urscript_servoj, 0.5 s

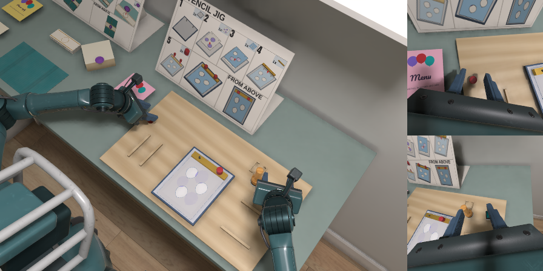R joints 72 79 -58 117 -105 57 25, 521 -319 156, 74 23 -64, 29 -96 -1, 52. L joints 75 44 -71 104 -117 67 31, 569 129 62, 54 -30 -78, -48 -87 0, 42. Torso joints 254. Base. Camera 8 -358 1151, 46 24 -86, 52 -86 4
servoj([1.2558, 1.3749, -1.0175, 2.0454, -1.8382, 0.9914, 0.4292]) # right
rq_move(135) # right
servoj([1.3061, 0.7644, -1.2410, 1.8102, -2.0490, 1.1641, 0.5329]) # left
rq_move(159) # left
set_torso([0.254])
set_base([0.000, 0.000, 0.0000])

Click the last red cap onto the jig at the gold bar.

servoj([1.2536, 1.3761, -1.0187, 2.0463, -1.8398, 0.9880, 0.4299]) # right
servoj([1.2772, 0.7634, -1.2799, 1.8036, -2.0902, 1.1199, 0.5448]) # left
set_torso([0.255])
